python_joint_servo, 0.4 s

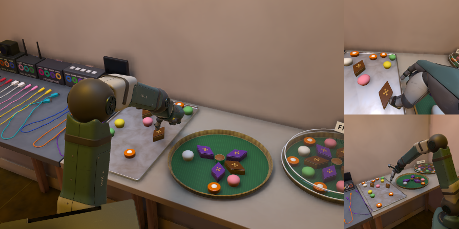R joints 35 14 111 15 46, 548 -299 71, 41 24 -88, 34 -94 -10, 36, tips 15 12 124, 15 82 125, 7 44 74. Torso joints 477. Base. Camera -579 -85 849, 82 -17 -54, -22 -97 -3
arm.servo_j([0.610, 0.242, 1.940, 0.254, 0.805])
arm.gripper.move(0.036)
arm.move_thumb(0.015, 0.012, 0.124)
arm.move_index(0.015, 0.082, 0.125)
arm.move_middle(0.007, 0.044, 0.074)
torso.move(0.477)
base.move(0.000, 0.000, 0.000)

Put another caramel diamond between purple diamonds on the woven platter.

arm.servo_j([0.566, 0.257, 2.041, 0.023, 1.044])
